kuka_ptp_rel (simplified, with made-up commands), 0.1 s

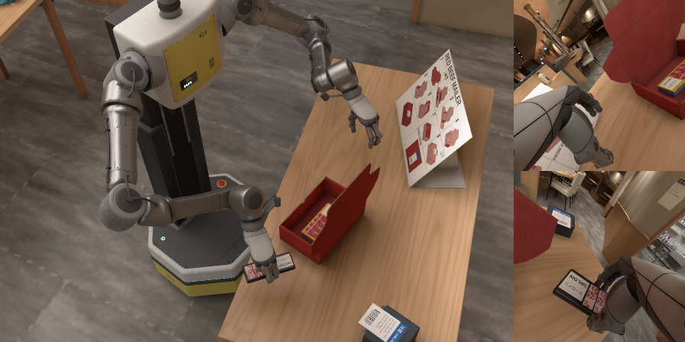R joints 59 59 -89 113 29 -79 117, 629 -279 121, 1 0 -100, 84 -55 1, 53, tips 13 14 134, 26 84 135, 7 84 135, -11 47 60. L joints 16 50 -31 125 24 -71 42, 581 284 163, 9 0 -100, -98 17 -9, 75, tips 11 -6 134, 26 -96 135, 7 -97 135, -11 -43 71. Torso joints 826. Base. Camera 1189 -866 1592, -43 45 -78, 76 64 -5

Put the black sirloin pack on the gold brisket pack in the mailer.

R: PTP_REL {A1 0.21, A2 -0.77, A3 -0.48, A4 2.10, A5 -0.84, A6 -1.35, A7 0.00}
R: GRIP(38.7)
L: GRIP(74.5)
